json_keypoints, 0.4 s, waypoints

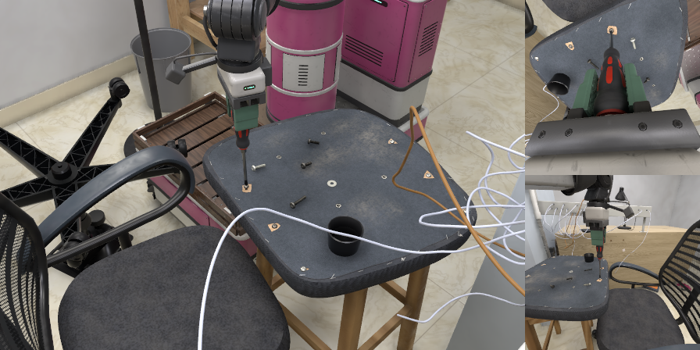R 549 451 834, -1 0 -100, -40 -92 1, 30. Camera 1015 1031 1399, -48 -55 -69, -75 67 -1
{"arm": {"points": [550.3, 451.7, 953.7, 559.1, 474.4, 833.5, 539.3, 428.4, 833.9]}}

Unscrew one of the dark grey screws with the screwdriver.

{"arm": {"points": [550.7, 454.2, 947.0, 545.4, 462.2, 827.0, 556.2, 445.3, 827.0]}}
